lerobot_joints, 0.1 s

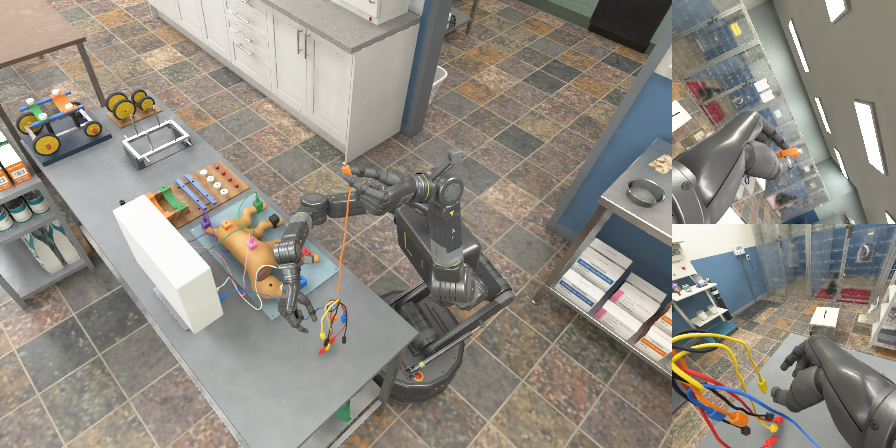R joints 107 12 -69 66 -74 59 -145, 588 126 212, -38 60 -70, 84 54 1, 17, tips 15 25 124, 15 70 126, 7 44 74, -10 40 66, -22 39 60. L joints 154 14 -46 46 41 -70 121, 510 157 816, 71 -64 30, -67 -74 0, 0, tips 14 -38 124, 16 -60 126, 7 -45 63, -10 -43 56, -22 -42 51. Torso joints 150. Base. Camera 852 729 1446, -31 -57 -76, -90 43 5
{"right_j1.pos": 107.1, "right_j2.pos": 11.9, "right_j3.pos": -69.4, "right_j4.pos": 65.9, "right_j5.pos": -74.0, "right_j6.pos": 59.2, "right_j7.pos": -144.7, "right_grip.pos": 17, "right_thumb_x.pos": 14.6, "right_thumb_y.pos": 25.0, "right_thumb_z.pos": 124.3, "right_index_x.pos": 14.8, "right_index_y.pos": 69.7, "right_index_z.pos": 125.9, "right_middle_x.pos": 6.6, "right_middle_y.pos": 43.7, "right_middle_z.pos": 74.1, "right_ring_x.pos": -9.5, "right_ring_y.pos": 39.9, "right_ring_z.pos": 65.8, "right_little_x.pos": -21.7, "right_little_y.pos": 38.7, "right_little_z.pos": 59.7, "left_j1.pos": 154.3, "left_j2.pos": 14.1, "left_j3.pos": -46.1, "left_j4.pos": 46.4, "left_j5.pos": 41.2, "left_j6.pos": -69.9, "left_j7.pos": 121.3, "left_grip.pos": 0, "left_thumb_x.pos": 14.2, "left_thumb_y.pos": -38.0, "left_thumb_z.pos": 124.0, "left_index_x.pos": 15.5, "left_index_y.pos": -59.5, "left_index_z.pos": 125.7, "left_middle_x.pos": 6.6, "left_middle_y.pos": -44.8, "left_middle_z.pos": 62.6, "left_ring_x.pos": -10.0, "left_ring_y.pos": -42.9, "left_ring_z.pos": 56.1, "left_little_x.pos": -22.0, "left_little_y.pos": -42.1, "left_little_z.pos": 50.8, "t1.pos": 150.2, "forward.pos": 0.0, "left.pos": 0.0, "turn_left.pos": 0.0}

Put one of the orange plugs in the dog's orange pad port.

{"right_j1.pos": 106.7, "right_j2.pos": 11.5, "right_j3.pos": -70.5, "right_j4.pos": 68.1, "right_j5.pos": -75.3, "right_j6.pos": 57.9, "right_j7.pos": -142.2, "right_grip.pos": 18, "right_thumb_x.pos": 14.6, "right_thumb_y.pos": 25.1, "right_thumb_z.pos": 124.3, "right_index_x.pos": 14.6, "right_index_y.pos": 70.6, "right_index_z.pos": 126.2, "right_middle_x.pos": 6.6, "right_middle_y.pos": 43.7, "right_middle_z.pos": 74.1, "right_ring_x.pos": -9.5, "right_ring_y.pos": 39.9, "right_ring_z.pos": 65.8, "right_little_x.pos": -21.5, "right_little_y.pos": 38.6, "right_little_z.pos": 59.7, "left_j1.pos": 154.3, "left_j2.pos": 14.1, "left_j3.pos": -46.1, "left_j4.pos": 46.4, "left_j5.pos": 41.2, "left_j6.pos": -69.9, "left_j7.pos": 121.2, "left_grip.pos": 0, "left_thumb_x.pos": 18.1, "left_thumb_y.pos": -62.9, "left_thumb_z.pos": 112.8, "left_index_x.pos": 20.7, "left_index_y.pos": -33.3, "left_index_z.pos": 114.0, "left_middle_x.pos": 6.5, "left_middle_y.pos": -44.8, "left_middle_z.pos": 62.5, "left_ring_x.pos": -10.1, "left_ring_y.pos": -43.1, "left_ring_z.pos": 56.1, "left_little_x.pos": -21.7, "left_little_y.pos": -42.1, "left_little_z.pos": 50.7, "t1.pos": 150.2, "forward.pos": 0.0, "left.pos": 0.0, "turn_left.pos": 0.0}
